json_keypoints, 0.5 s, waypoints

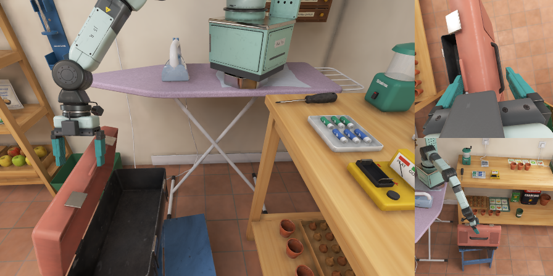R 690 -57 832, 33 27 -90, 71 -71 5, 94. Camera 776 490 1224, -60 -55 -59, -68 74 0
{"arm": {"points": [650.2, -88.5, 940.8, 649.9, -16.5, 829.2, 730.5, -96.9, 835.3]}}

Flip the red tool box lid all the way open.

{"arm": {"points": [670.5, -106.9, 949.3, 678.4, -43.1, 838.4, 742.1, -106.5, 843.0]}}
